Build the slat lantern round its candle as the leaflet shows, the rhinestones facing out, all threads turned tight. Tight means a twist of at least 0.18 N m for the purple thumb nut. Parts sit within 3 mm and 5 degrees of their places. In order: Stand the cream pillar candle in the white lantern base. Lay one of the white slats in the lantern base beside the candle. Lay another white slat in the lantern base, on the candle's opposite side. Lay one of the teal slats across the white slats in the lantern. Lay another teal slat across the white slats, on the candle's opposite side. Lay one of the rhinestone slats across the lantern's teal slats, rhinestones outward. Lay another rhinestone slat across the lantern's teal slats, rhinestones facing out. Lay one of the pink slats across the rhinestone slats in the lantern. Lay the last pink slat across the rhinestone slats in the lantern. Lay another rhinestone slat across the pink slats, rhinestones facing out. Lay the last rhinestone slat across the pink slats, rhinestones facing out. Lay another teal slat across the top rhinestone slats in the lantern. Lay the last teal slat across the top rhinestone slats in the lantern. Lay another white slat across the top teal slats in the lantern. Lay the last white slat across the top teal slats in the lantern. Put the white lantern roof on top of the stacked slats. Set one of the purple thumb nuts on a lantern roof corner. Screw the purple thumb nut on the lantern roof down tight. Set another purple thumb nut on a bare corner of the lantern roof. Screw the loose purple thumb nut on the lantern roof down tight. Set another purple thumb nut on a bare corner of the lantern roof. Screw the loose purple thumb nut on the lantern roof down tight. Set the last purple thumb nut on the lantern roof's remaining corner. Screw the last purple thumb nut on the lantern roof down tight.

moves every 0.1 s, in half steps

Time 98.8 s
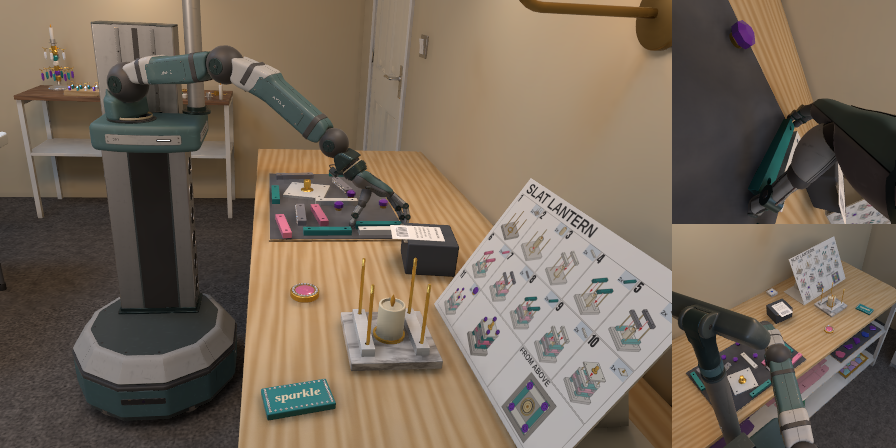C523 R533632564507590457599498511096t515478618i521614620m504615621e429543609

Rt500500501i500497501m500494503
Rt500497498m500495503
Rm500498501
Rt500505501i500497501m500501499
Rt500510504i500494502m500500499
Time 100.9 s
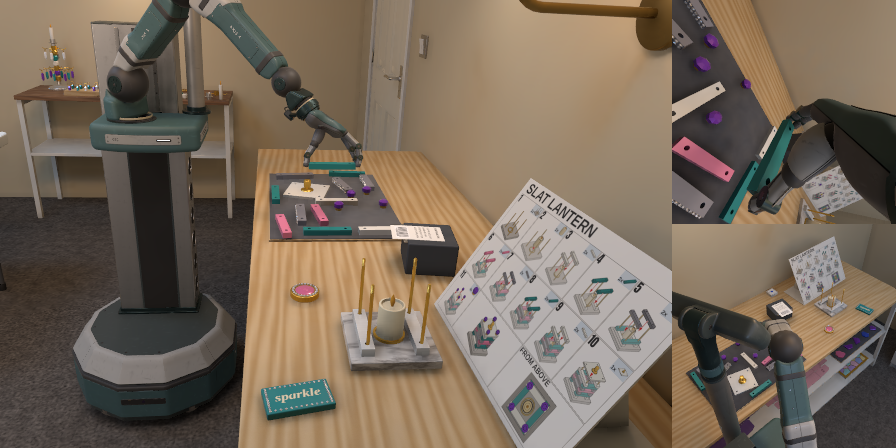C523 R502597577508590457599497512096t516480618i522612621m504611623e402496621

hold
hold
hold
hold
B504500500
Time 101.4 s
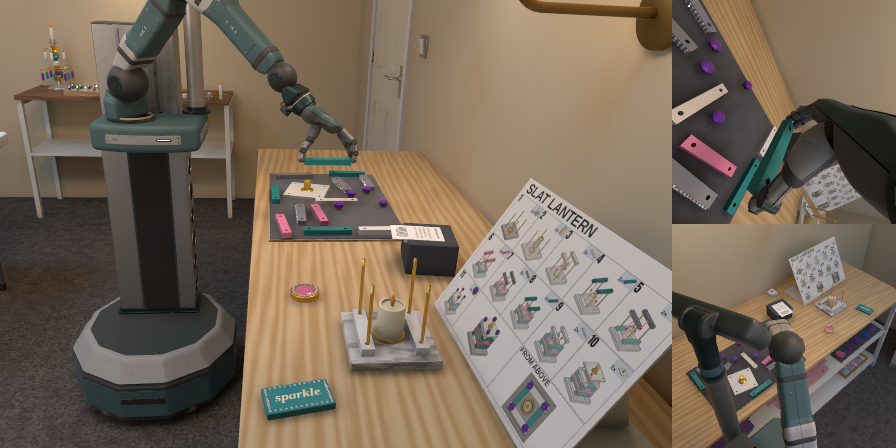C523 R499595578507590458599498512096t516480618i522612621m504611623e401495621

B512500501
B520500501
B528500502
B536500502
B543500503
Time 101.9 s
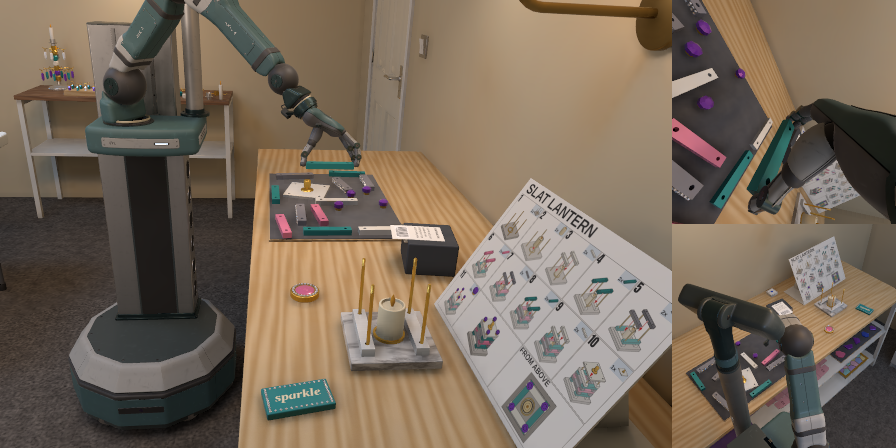C523 R501595567507590457599498512096t516480618i522612621m504611623e402495610

B549500503
B555500503
B560500504
B565500504
B568500504
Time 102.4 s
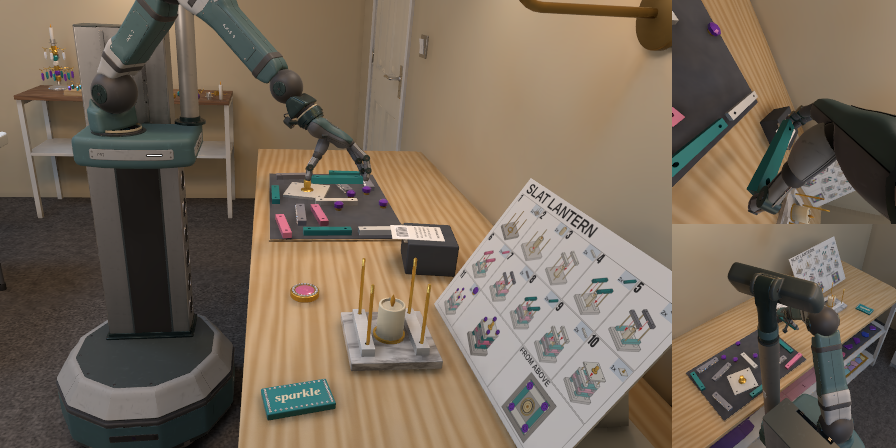C523 R506595539508590458599498513096t516480618i522612621m504611623e406495580

B570500504
B570501505
B570501505
B570500503
B568500502
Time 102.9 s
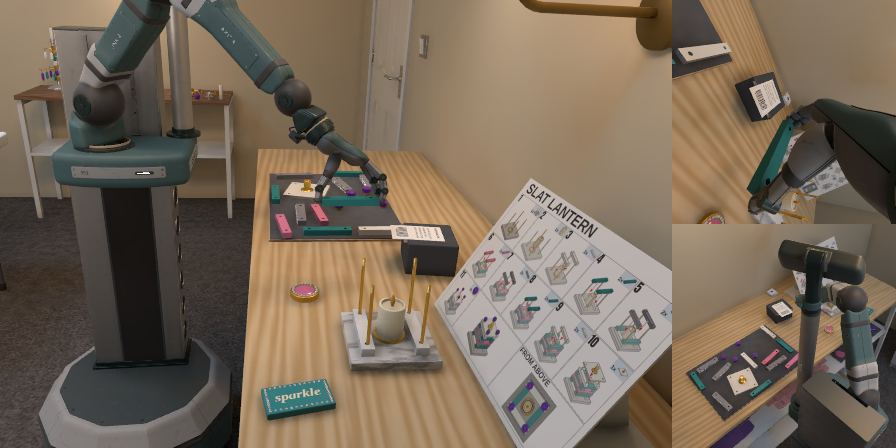C523 R512595503508590458599498515096t516480618i522612621m504611623e412495543

B565500504
B561500504
B557500504
B551500504
B545500503
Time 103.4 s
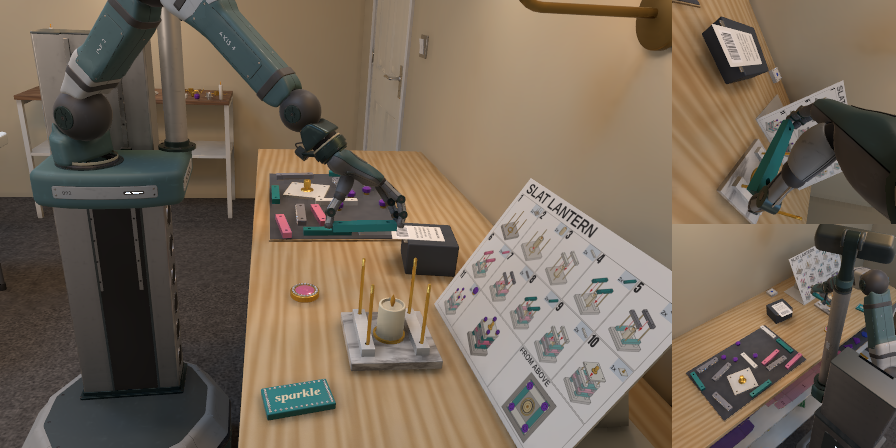C523 R518595473509590458599498516096t516480618i522612621m504611623e418495512

B538500502
B530500502
B522500502
B514500501
Rt499503501i499493502m501497500 B507500500
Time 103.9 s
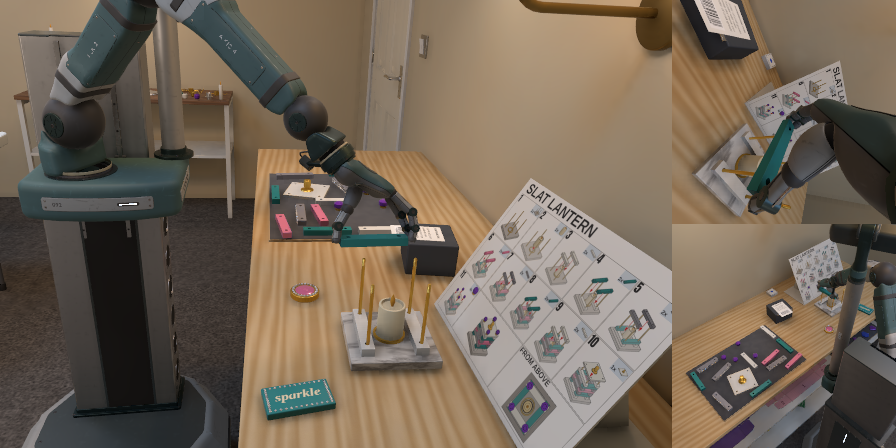C523 R521595459509590458599498517096t516480618i522612621m504611623e420495497

hold
hold
hold
hold
R505480494
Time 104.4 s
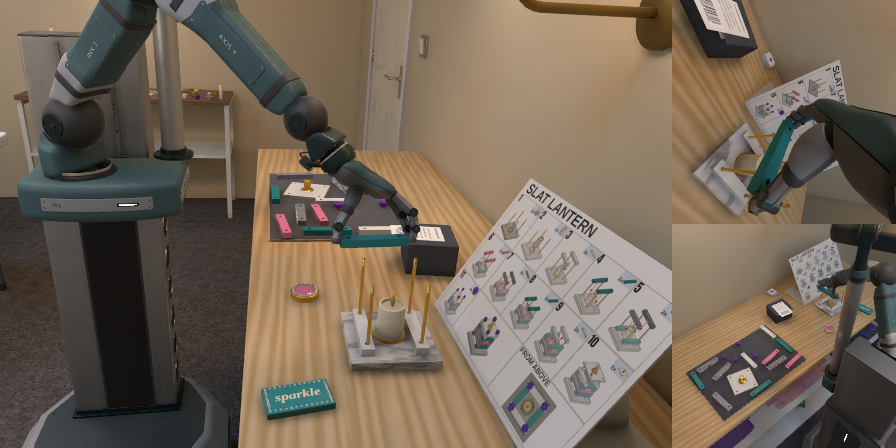C523 R521595459509590458599498517096t515479618i521612621m505611622e420495497

R512466489503502500500
R524480475504506502500
R533506467506508501500
R527526473503506500500
R514530485
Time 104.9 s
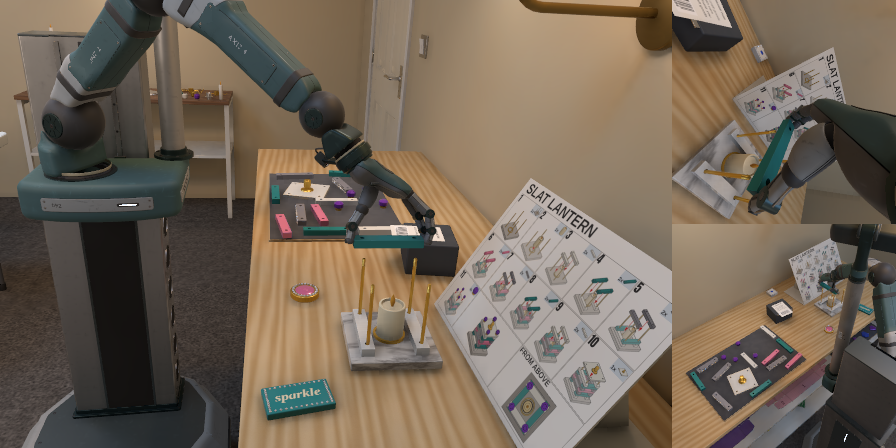C523 R527593453506592460599499512096t515479618i521612621m505611622e424499494

R503518493500502500500
hold
hold
hold
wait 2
R501502502503502500500
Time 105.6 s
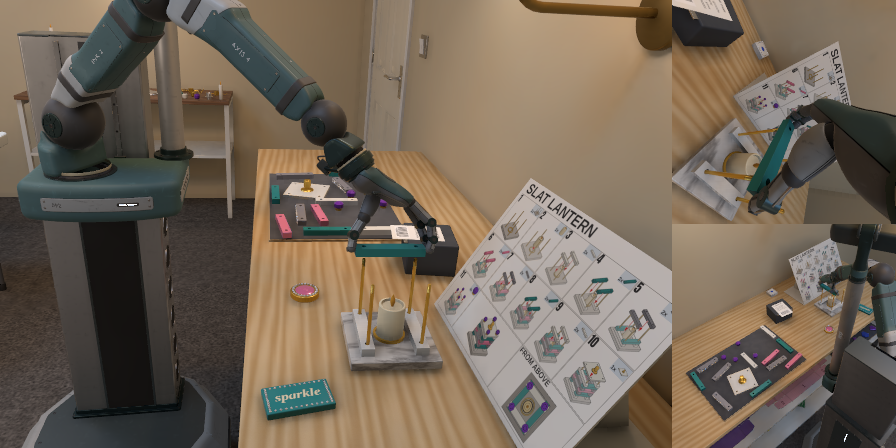C523 R527596452506592461599499511096t515479618i521612621m505611622e426500493

R502504503
R501506502503502500500
R500506500
R500506500
R498508501
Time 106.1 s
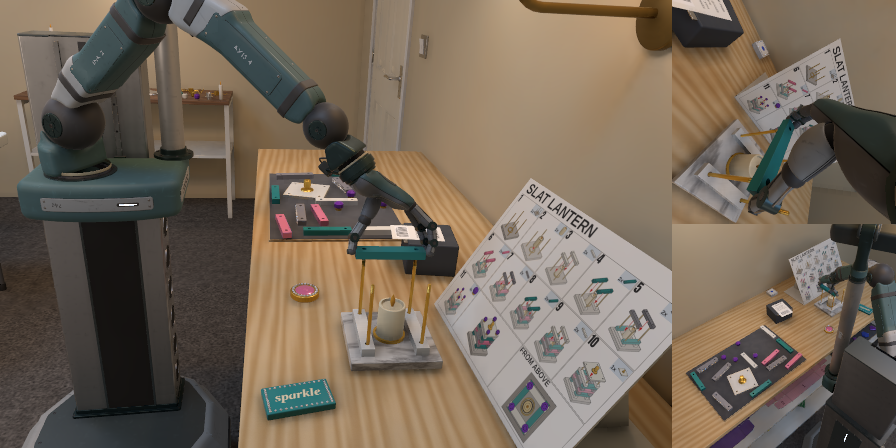C523 R528597453505592462600499510096t515479618i521612621m505611622e427501493

R498510501t500503501m499497501
R500512500
hold
R500506500
hold
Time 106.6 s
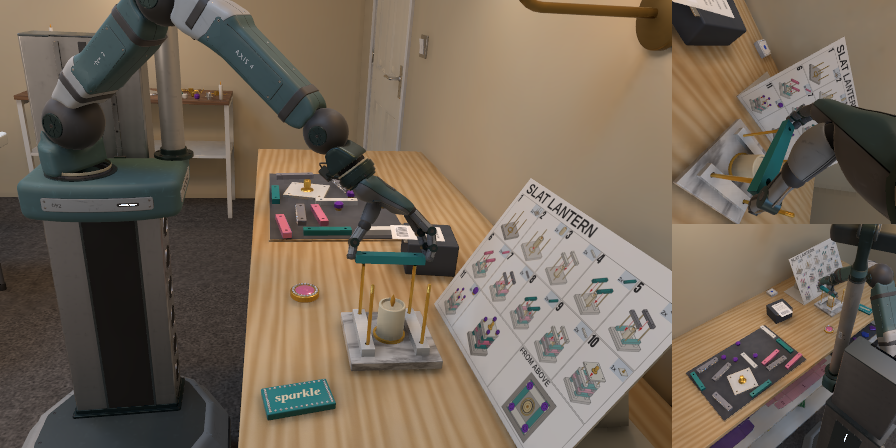C523 R528600453505592462600499510096t515479618i521611621m504611623e427502493

hold
R493482507
R483470522500498500500
R466488549500494500500
R449524573500490500500t500503501i500496502m500498500
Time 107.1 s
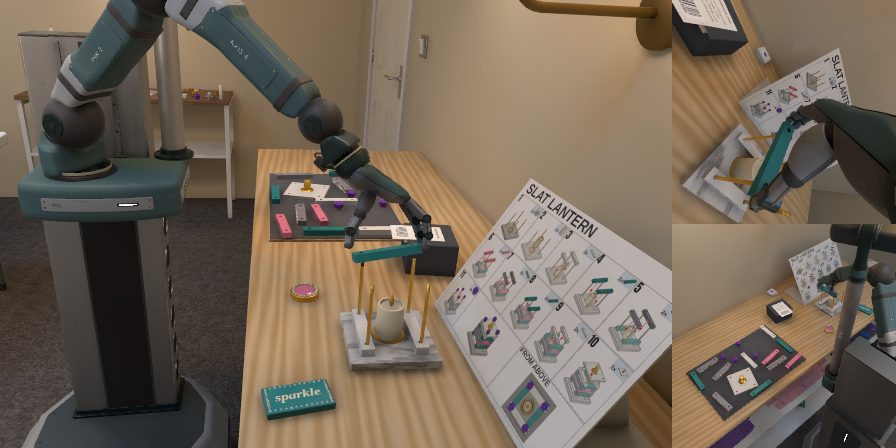C523 R525596458506592462599499512096t515482619i521610621m504612622e424498496

R441548589500486500500
R437558594500486500500m500495501
R436560597500484500500t500502501i500497502m500496502
R438560598500482500500t500502501i500497501
R442558598500482500500t500499501i500498501m500498502
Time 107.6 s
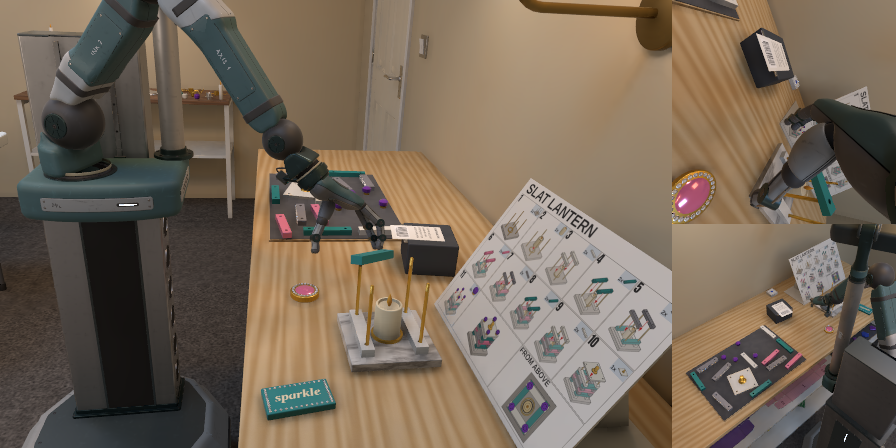C523 R508611483512592462597498526096t515485621i521605624m504608624e420494504

R444558594500482500500t500501502i500497501m500497502
R452552581500484500500t500502502i500492501m500496501
R474530546t500506502i500498501m500495500
R492510516t500507502i500494500m500495500
Rm500495500
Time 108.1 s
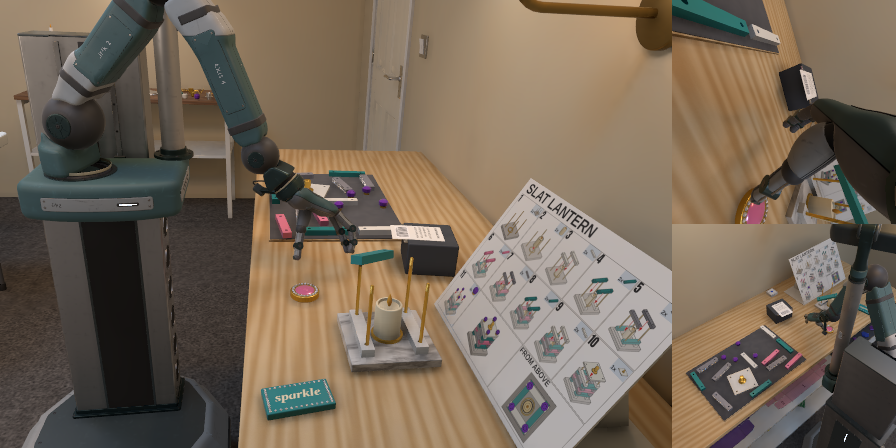C523 R499621499516592463593498536096t515489623i521600626m504602625e422495509

Rt500509501i500496500m500494500
R500500500i500496500m500495500
Rt500506500i500495500m500495500
Rt500505500m500495500
Rt500505500i500496500m500495500
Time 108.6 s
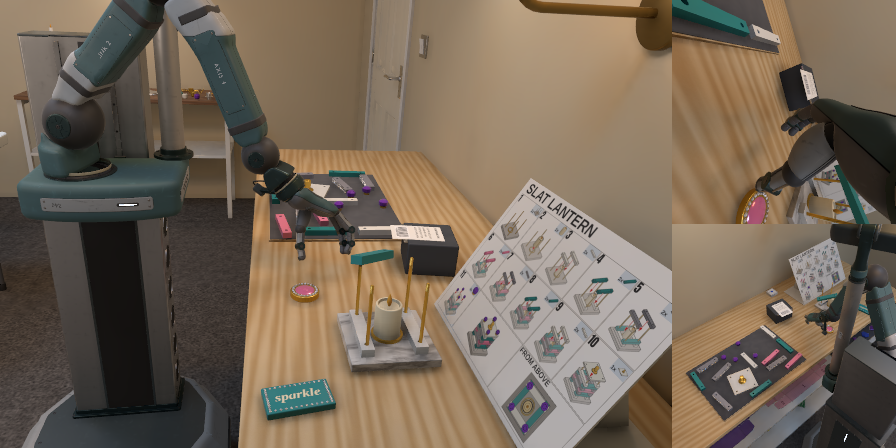C523 R499621499516592464593498536078t515499624i521591625m504594625e423495509

Rt500506500i500495500m500495500
Rt500505500m500495500
Rt500505500i501496500m500495500
Rt500505500i501495500m500495500
Rt500505500i500495500m500495500
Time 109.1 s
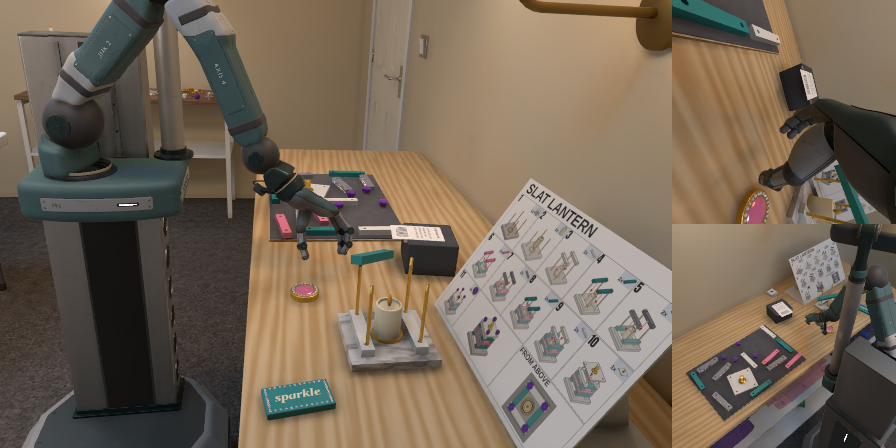C523 R499621499516592464593498536063t515507624i521585625m504586625e423495509

Rt500505500i500495500m500495500
Rt500505500i500495500m500495500
Rt500504500i500495500m500495500
Rt500504500i500495500m500495500
Rt500504500i500495500m500495500
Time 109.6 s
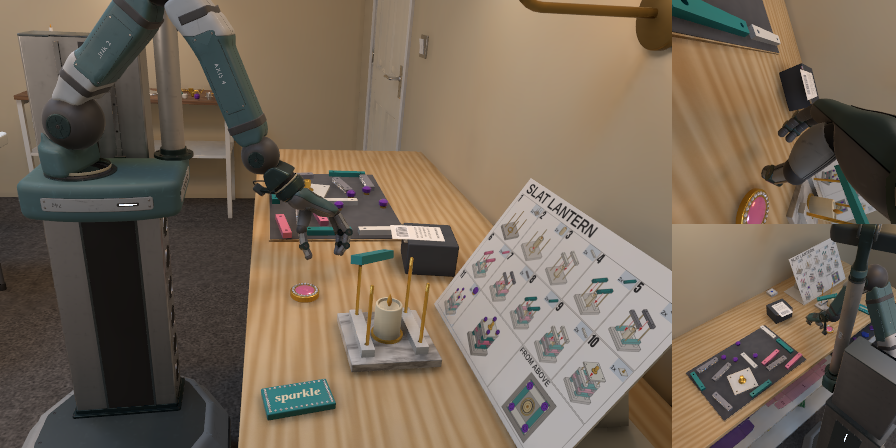C523 R499621499516592464593498536049t515514624i521577625m504579625e423495509

Rt500504500i500495500m500495500
Rt500504500i500495500m500495500
Rt500504500i500495500m500495500
Rt500504500i500495500m500495500
Rt500504500i500495500m500495500
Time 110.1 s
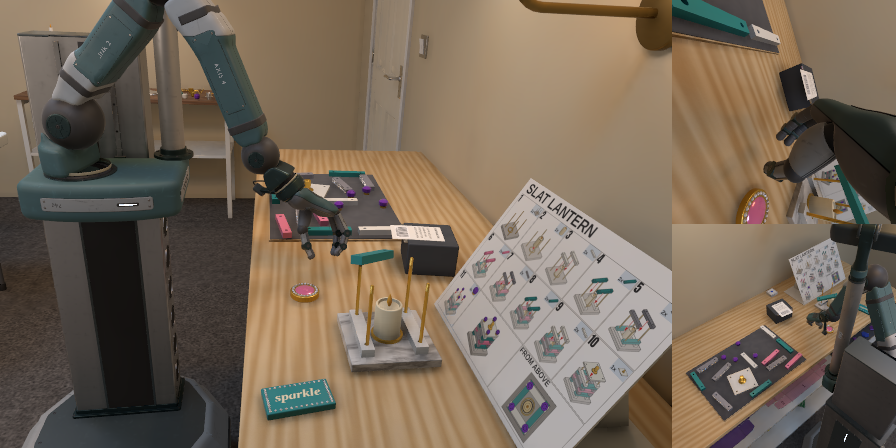C523 R499621499516592464593498536035t515519624i521569625m504571625e423495509

Rt500504500i500495500m500495500
Rt500504500i500495500m500495500
Rt500505500i500494500m500495500
Rt500505500i500494500m500495500
Rt500505500i500494500m500495500
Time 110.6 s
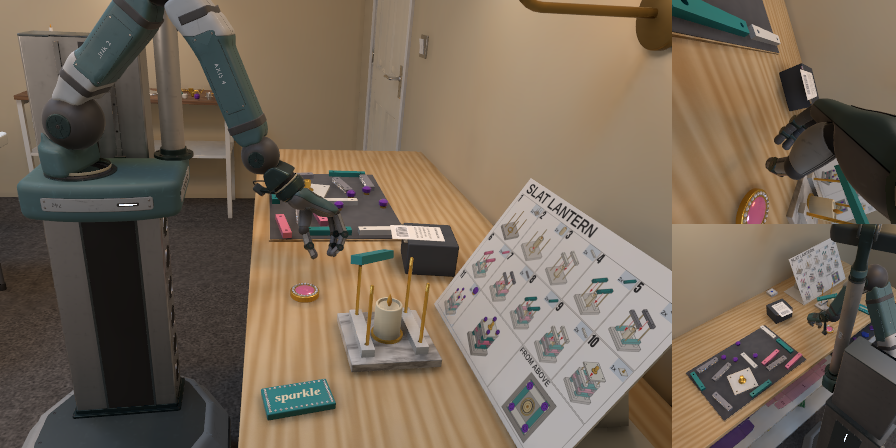C523 R499621499516592464593498536021t516526624i521561626m504563625e423495509

Rt500505500i500494500m500495500
Rt500505500i500494500m500495500
Rt500505500i500494500m500495500
Rt499505500i500495500m500495500
Rt499505500m500495500
